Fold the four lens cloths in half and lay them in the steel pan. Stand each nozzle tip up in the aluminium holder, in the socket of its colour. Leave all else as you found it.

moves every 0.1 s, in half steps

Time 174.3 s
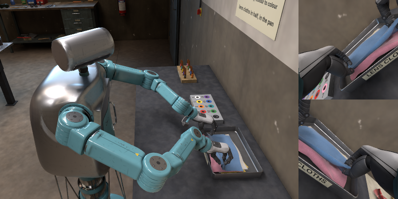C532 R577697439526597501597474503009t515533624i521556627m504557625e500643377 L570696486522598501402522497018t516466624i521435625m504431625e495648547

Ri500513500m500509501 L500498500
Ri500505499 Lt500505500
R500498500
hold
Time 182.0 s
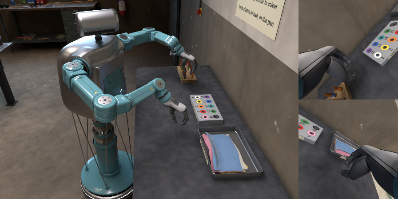C532 R533679490507600497592493461020t515529624i521564625m504564625e451632452 L563667618508600499401509512034t515477624i521429626m504429625e495624682

L512498596500494500500
L512498596500494500500
L512498596500492500500
L512500596500492500500
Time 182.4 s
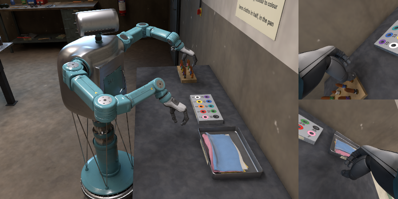C532 R533679490507600497592493461020t515529624i521564625m504564625e451632452 L566667639508600499401508507034t515477624i521429626m504429625e483617689

L513500595500494500500
L512498592501494498500e465490514
L512498592503494499500e471496511
L513498590500494500500e477490507
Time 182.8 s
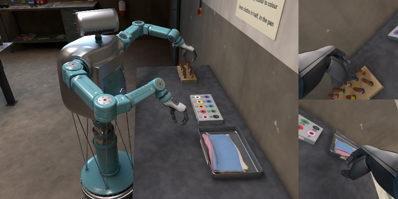C532 R533679490507600497592493461020t515529624i521564625m504564625e451632452 L569666659509600500400509503034t515477624i521429626m504429625e476614692

L512500587500494500500e480490506
L510498587500494500500
L511498585500494500500
L510502582502494501500
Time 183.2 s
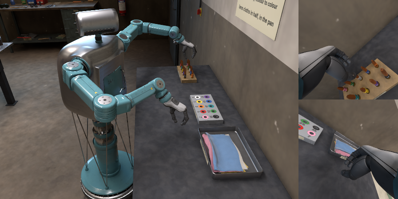C532 R533679490507600497592493461020t515529624i521564625m504564625e451632452 L571666678508600500400508498034t515477624i521429626m504429625e473613693

L512506578
L513510577
L511512576
L509512575
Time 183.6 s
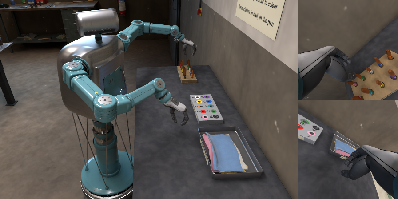C532 R533679490507600497592493461020t515529624i521564625m504564625e451632452 L574668694508600500400508497034t515477624i521429626m504429625e474613693

L511512571
L511520567
L506536554
L501548540
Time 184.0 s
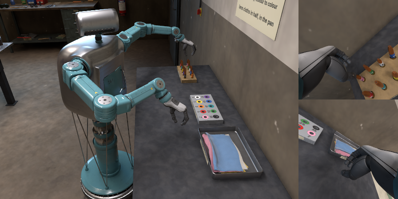C532 R533679490507600497592493461020t515529624i521564625m504564625e451632452 L576674707508600500400508498034t515477624i521429626m504429625e479616691

L501536522
hold
hold
hold
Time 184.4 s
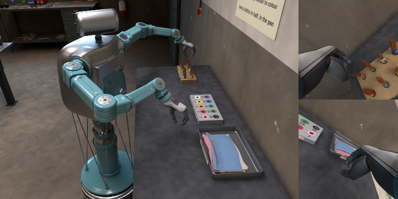C532 R533679490507600497592493461020t515529624i521564625m504564625e451632452 L576677709508600500400508497034t515477624i521429626m504429625e480618690

hold
L496510500
L493522501
L493530501
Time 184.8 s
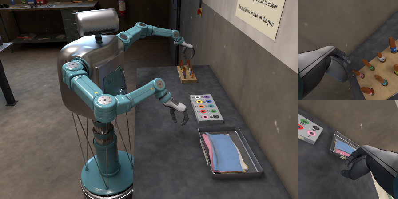C532 R533679490507600497592493461020t515529624i521564625m504564625e451632452 L575680709508600501400508497034t515477624i521429626m504429625e480618691

L493532501
L496532500
L498532499
L500530500
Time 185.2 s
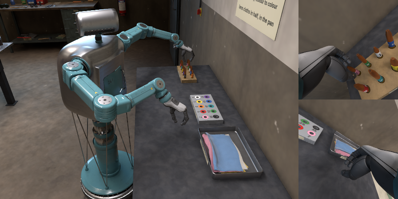C532 R533679490507600497592493461020t515529624i521564625m504564625e451632452 L574687709508600500400508497034t515477624i521429626m504429625e481619690

L500526500
L499516502
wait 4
L501500498
hold
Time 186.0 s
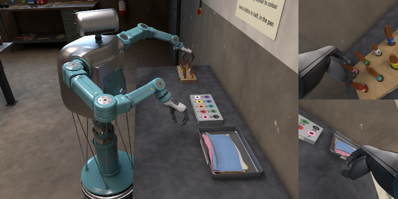C532 R533679490507600497592493461020t515529624i521564625m504564625e451632452 L574690709508600500400508497034t515477624i521429626m504429625e482620690

L501500498
L501500498
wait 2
Lt500497500i500503500m500503500
Lt500495500i500506500m500505500
hold
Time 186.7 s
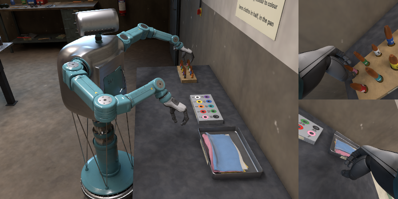C532 R533679490507600497592493461020t515529624i521564625m504564625e451632452 L574690709508600500400508497027t515474624i521433626m504432625e482620690

Lt500496500i500506500m500505500
Lt500497500i500506500m500505500
Lt500497500i500506500m500505500
Lt500497500i500506500m500505500
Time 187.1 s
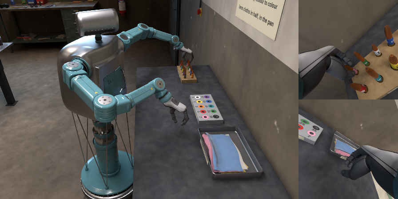C532 R533679490507600497592493461020t515529624i521564625m504564625e451632452 L574690709508600500400508497017t515471624i521440626m504438625e482620690

Lt500496500i500506500m500505500
Lt500496500i500506500m500505500
Lt500496500i500507500m500505500
Lt500496500i500506499m500505500
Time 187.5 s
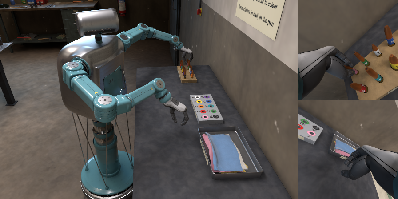C532 R533679490507600497592493461020t515529624i521564625m504564625e451632452 L574690709508600500400508497008t516467624i521446627m504443626e482620690

Lt500498499i500503498m500501499
Lt500491497i499505497m500502498
Lt501485495i499507497m501504498
Lt501487496m501504498
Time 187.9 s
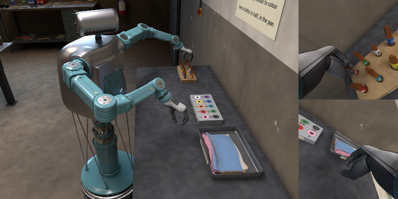C532 R533679490507600497592493461020t515529624i521564625m504564625e451632452 L574690709508600500400508497004t516465624i521449625m504443626e482620690

Lt500491497i499505498m501505498
Lm500506497
hold
Li500504499
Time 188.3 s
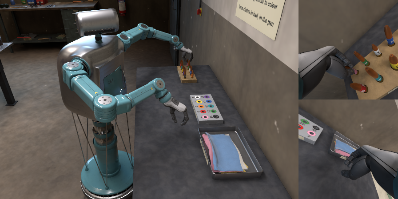C532 R533679490507600497592493461020t515529624i521564625m504564625e451632452 L574690709508600500400508497004t516465624i521449625m504443625e482620690

hold
hold
hold
L499490502
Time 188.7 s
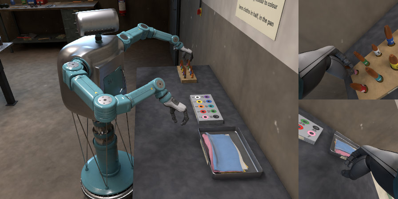C532 R533679490507600497592493461020t515529624i521564625m504564625e451632452 L574690709508600500400508497004t516465623i521450625m504443625e482620690

L499480502
L500472500
L500470500
L500470500t500490497i499504498m501507497
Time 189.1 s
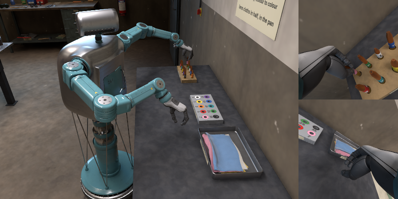C532 R533679490507600497592493461020t515529624i521564625m504564625e451632452 L574684709508600501400508497004t516465623i521450625m504443625e481618690

L500472500t500488497i499505498
L500474500t501487496i499506498m501508497
L500476500
L500484500t501486495i500507497m500509496
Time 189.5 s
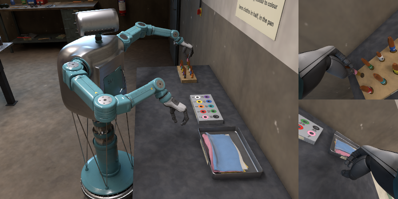C532 R533679490507600497592493461020t515529624i521564625m504564625e451632452 L574679709508600500400508497003t516464624i521450625m504443626e479617691

Li500507497
hold
hold
L500472500t500487496i499503499m501510495
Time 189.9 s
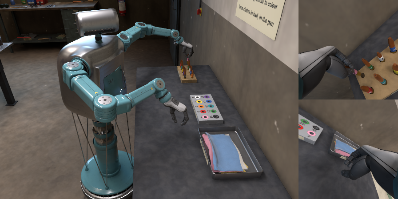C532 R533679490507600497592493461020t515529624i521564625m504564625e451632452 L574678709508600500400508497001t516463623i521452624m503443626e479617691

L500444500
L498432499
L498436495
L500454476
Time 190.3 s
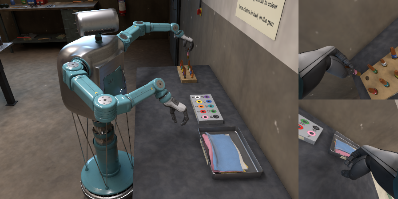C532 R533679490507600497592493461020t515529624i521564625m504564625e451632452 L574665708508600501400508497001t516463624i521451625m503443626e477615692

L501472452
L501482436e487500505
L499486431e489500504
L501490428498500499500
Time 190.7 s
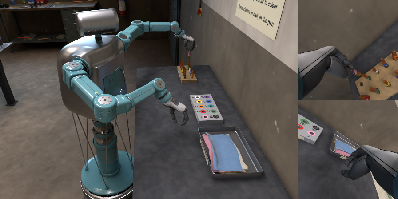C532 R533679490507600497592493461020t515529624i521564625m504564625e451632452 L574661694508600501400508497001t516463624i521451625m503443626e474614693

L501496428
L500498425
L500498425500502500500t499487495m502511494
L501500423
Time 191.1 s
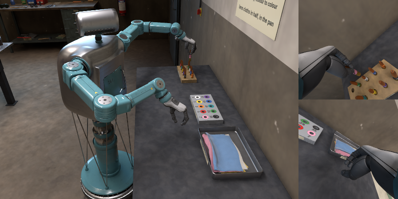C532 R533679490507600497592493461020t515529624i521564625m504564625e451632452 L574660678509600500400509498001t516463624i521452624m503443626e474613693

L500502420
L501502419499502502500
L501500419
L502500417498502499500
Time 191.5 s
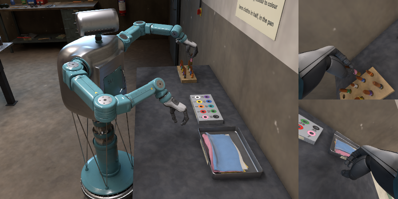C532 R533679490507600497592493461020t515529624i521564625m504564625e451632452 L574661661508600500400508498001t516463624i521452624m504442626e478614691

L500500416
L501500414500502500500
L501500412
L501502412500504500500
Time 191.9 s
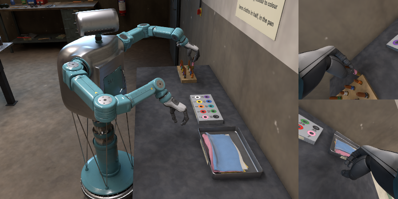C532 R533679490507600497592493461020t515529624i521564625m504564625e451632452 L574661642509600500400509500001t516463624i521452624m504442626e486618688

L501504412i500502499
L501506412
L502510410502502501500
L502512410502504501500e553524458
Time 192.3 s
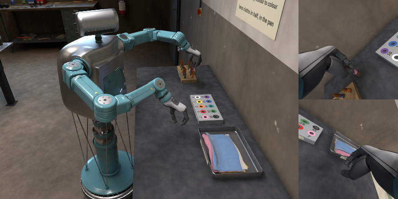C532 R533679490507600497592493461020t515529624i521564625m504564625e451632452 L574663623508600500400508502001t516463624i521452624m504442626e497624681

L504514411502504501500e553520454
L503514413502504501500
L503514413
L503512413501504498500
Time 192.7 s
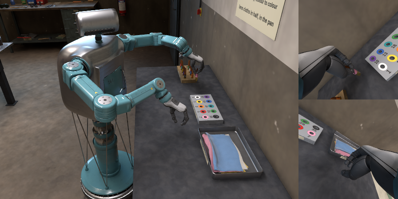C532 R533679490507600497592493461020t515529624i521564625m504564625e451632452 L575666604508600501400508504001t516463624i521452624m504442626e508628670

L501512414
L502512415502504501500
L502512415
L502512417501504498500e534510432
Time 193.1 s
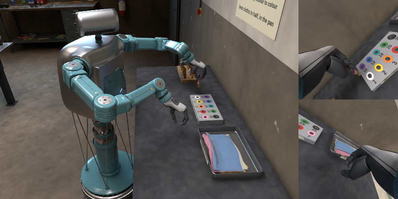C532 R533679490507600497592493461020t515529624i521564625m504564625e451632452 L575669586508600502401508507001t516463624i521452624m504442626e516633656

L502512419501504498500e529506434
L502512419e526508430
L502512421502502501500
L503512424502504501500
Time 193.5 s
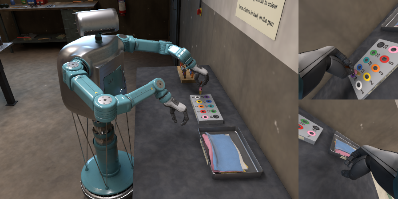C532 R533679490507600497592493461020t515529624i521564625m504564625e451632452 L575671569508600503401507509001t516463624i521452624m504442626e522635641

L503508424
L502510426501502498500
L503512428501502498500
L502514430
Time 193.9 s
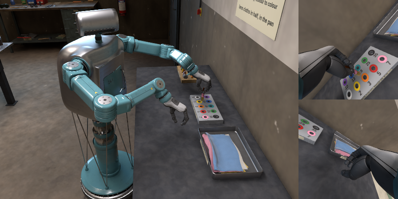C532 R533679490507600497592493461020t515529624i521564625m504564625e451632452 L576674553508600504401508511001t516463624i521452624m504442626e524636626

L504516431
L503518433e499498436
L502518435
L504518435
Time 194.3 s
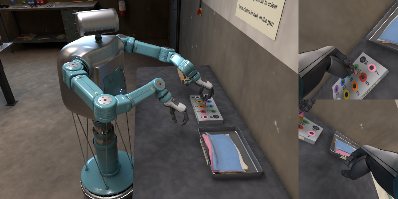C532 R533679490507600497592493461020t515529624i521564625m504564625e451632452 L576678539508600503401508511001t516463624i521452624m504442626e524637611

L503520437
L503530446
L503538457
L500526476
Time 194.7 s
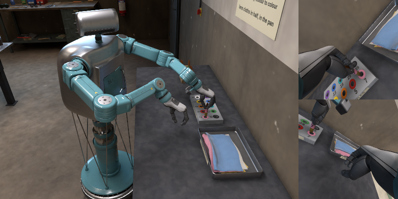C532 R533679490507600497592493461020t515529624i521564625m504564625e451632452 L577684528508600504401508511001t516463624i521452624m504442626e520638598

hold
L500500500
Lt498487496i500501500m501513494
hold
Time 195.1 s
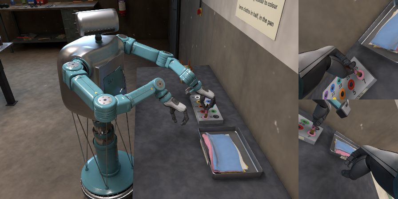C532 R533679490507600497592493461020t515529624i521564625m504564625e451632452 L577685528508600503401508511001t516463624i521452624m504442626e520639597

L498502499
L497506501
L497510501
L499510502
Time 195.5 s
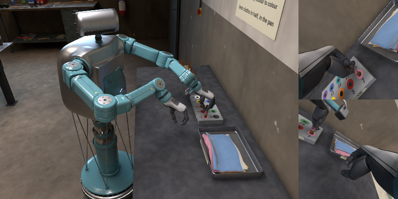C532 R533679490507600497592493461020t515529624i521564625m504564625e451632452 L576686528508600503401508511001t515463624i521452625m504442626e520639597

L500510500
L500510500
hold
hold
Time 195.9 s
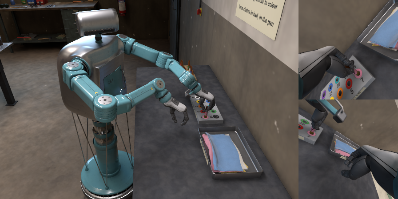C532 R533679490507600497592493461020t515529624i521564625m504564625e451632452 L576688528508600503401508511001t515463624i521452625m504442626e519640597

hold
L500502500
L500508500
L500510500
L500510500
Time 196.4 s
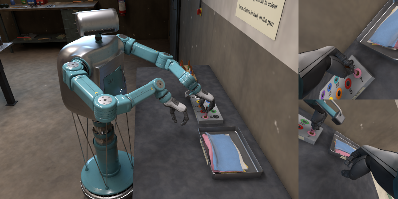C532 R533679490507600497592493461020t515529624i521564625m504564625e451632452 L576689528508600503401508511001t515463624i521452625m504442626e519641597

L500510500
L500508500
L500508500
hold
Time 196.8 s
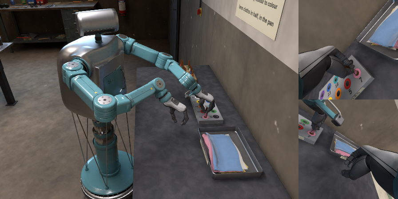C532 R533679490507600497592493461020t515529624i521564625m504564625e451632452 L576690528509600503401508511001t515463624i521452625m504442626e519641597

hold
Lt499490496m501509495
Lt499497499m500503499
Lt500501500i500499500m500499500
Lt500501500i500498500m500499500
Lt500502500i500497500m500498500
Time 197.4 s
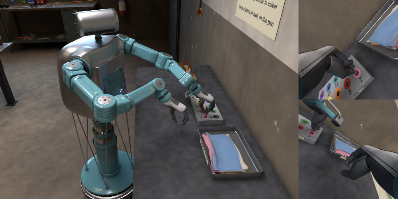C532 R533679490507600497592493461020t515529624i521564625m504564625e451632452 L576691528509600503401508511004t515465624i521451625m504440626e519642597

Lt500502500i500497500m500498500
Lt500506500i500492501m500495500
Lt500511500i500485501m500491499
Lt500509500i500485500m500493499
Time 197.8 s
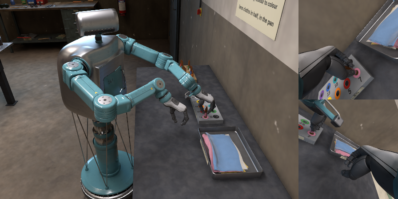C532 R533679490507600497592493461020t515529624i521564625m504564625e451632452 L576691528508600503401508511016t515470624i521443625m504435626e519642597

Lt500505500i500489500
Lt500501500
hold
hold
L500498500m501501500
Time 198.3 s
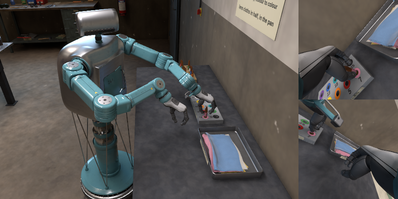C532 R533679490507600497592493461020t515529624i521564625m504564625e451632452 L576691528508600503401508511029t515475624i521432625m504431625e519642597

hold
L500498500
L500498500
hold
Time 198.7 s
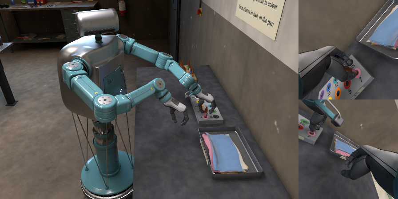C532 R533679490507600497592493461020t515529624i521564625m504564625e451632452 L576690528508600503401508511028t515475624i521432625m504432625e519642597

L500498500
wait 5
L499500502
hold
hold
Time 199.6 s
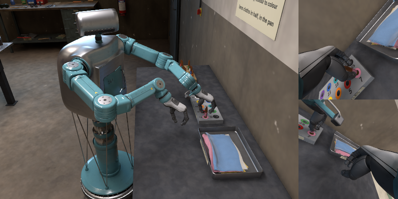C532 R533679490507600497592493461020t515529624i521564625m504564625e451632452 L576690528508600503401508511028t515475624i521432625m505432625e519642597

hold
L500484500
L500466500
L500456500
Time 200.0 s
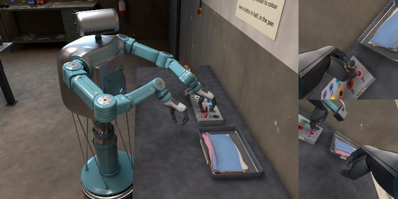C532 R533679490507600497592493461020t515529624i521564625m504564625e451632452 L576686528509600503401508511028t515475624i521432625m505432625e520640598

L499456502e508474506
L499458513
L497458525
L495462544
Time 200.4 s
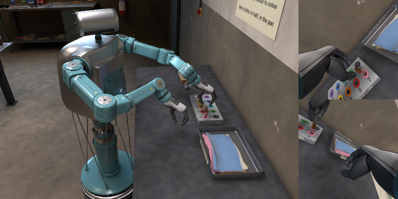C532 R533679490507600497592493461020t515529624i521564625m504564625e451632452 L576677532509600503401508511028t515475624i521432625m505432625e522636601

L493466561
L492480583
L491494600499498502500
L488502609e500504608
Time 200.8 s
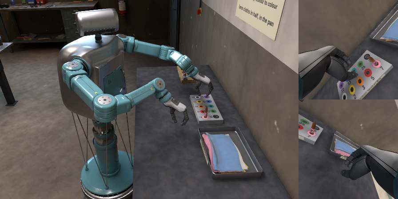C532 R533679490507600497592493461020t515529624i521564625m504564625e451632452 L574673550509600503401508510028t515475624i521432625m505432625e524636619

L488502609499496502500e494498608
L488500609
L488500609
L489500608500498500500
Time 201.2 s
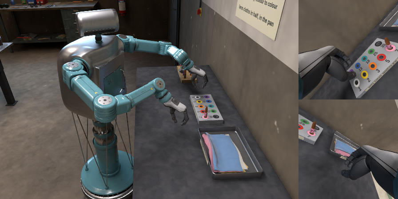C532 R533679490507600497592493461020t515529624i521564625m504564625e451632452 L572673574509600502401508509028t515475624i521432625m505432625e521636642

L489502608500496500500
L489500608499496502500
L490500610499496502500e450474592
L488500609
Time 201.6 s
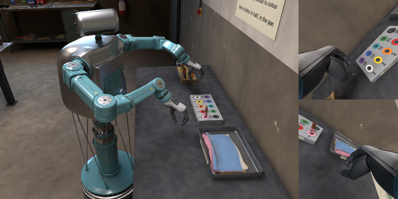C532 R533679490507600498592493461020t515529624i521564625m504564625e451632452 L570673597509600502401509506028t515475624i521432625m505432625e512633663

L489500608500498500500
L489500608500496500500
L489500608
L489498608499496502500
